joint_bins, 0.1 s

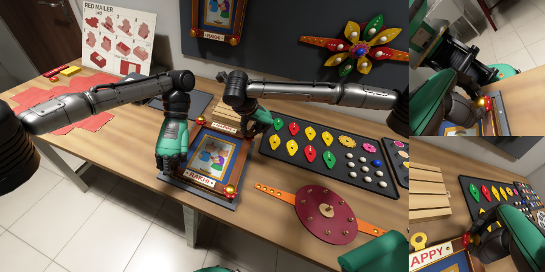R joints 94 58 -98 109 58 -107 136, 477 -326 60, 0 0 -100, 7 -100 0, 18, tips 15 28 124, 24 60 125, 6 63 125, -10 43 56, -22 42 51. L joints 94 -5 -99 57 113 -110 -143, 430 -46 59, -1 -1 -100, 90 -44 0, 17, tips 15 -29 124, 24 -61 125, 6 -61 124, -10 -43 56, -22 -42 51. Torso joints 223. Base. Head -19 39. Camera 146 -28 473, 63 -26 -73, -33 -94 5

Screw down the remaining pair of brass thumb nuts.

128 128 128 127 129 128 129 13 128 124 128 129 130 129 128 131 129 128 128 128 128 128 128 128 127 128 128 127 128 127 12 127 135 130 128 124 129 128 125 129 128 128 128 128 128 128 128 128 128 128 128 128
